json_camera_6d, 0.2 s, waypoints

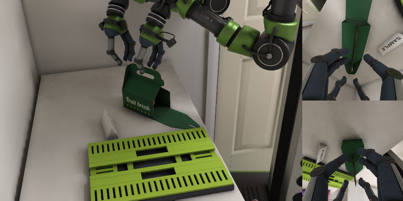R -96 -145 1257, 20 90 39, 63 -42 65, 21, tips 0 -20 145, 12 19 147, -12 19 146. L -7 -113 1192, -8 78 62, -63 44 -64, 33, tips 0 33 145, 12 -17 145, -12 -17 146. Base. Camera 686, -4 -85 -52
{"right": {"position": [-0.096, -0.145, 1.257], "rotation": [-0.749, -0.122, 0.652, 0.633, -0.421, 0.649], "gripper": 0.021, "thumb": [0.000, -0.020, 0.145], "index": [0.012, 0.019, 0.147], "middle": [-0.012, 0.019, 0.146]}, "left": {"position": [-0.007, -0.113, 1.192], "rotation": [0.770, 0.442, -0.459, -0.632, 0.440, -0.637], "gripper": 0.033, "thumb": [0.000, 0.033, 0.145], "index": [0.012, -0.017, 0.145], "middle": [-0.012, -0.017, 0.146]}, "base": [0.000, 0.000, 0.000]}

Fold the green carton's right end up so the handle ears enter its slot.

{"right": {"position": [-0.055, -0.145, 1.218], "rotation": [-0.764, -0.220, 0.606, 0.634, -0.432, 0.642], "gripper": 0.022, "thumb": [0.000, -0.019, 0.145], "index": [0.012, 0.018, 0.147], "middle": [-0.012, 0.019, 0.147]}, "left": {"position": [0.040, -0.104, 1.155], "rotation": [0.775, 0.464, -0.428, -0.620, 0.431, -0.656], "gripper": 0.038, "thumb": [0.000, 0.030, 0.145], "index": [0.012, -0.023, 0.146], "middle": [-0.012, -0.024, 0.147]}, "base": [0.000, 0.000, 0.000]}
